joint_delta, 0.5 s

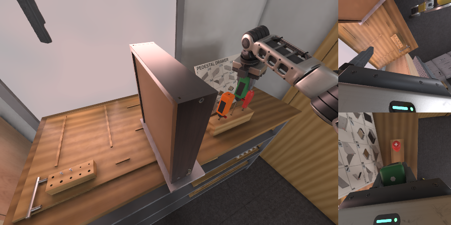R joints 80 38 -62 57 50 -98 71, 609 -401 247, 18 -32 -93, -87 -50 0, 42. L joints 150 44 -113 97 -49 107 111, 360 220 490, 2 3 -100, -88 48 0, 110. Torso joints 479. Base. Camera 124 -9 539, 75 -8 -66, -10 -99 0

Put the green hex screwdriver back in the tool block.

R478503504503502514505490 L500501500501500500500500 B500500500
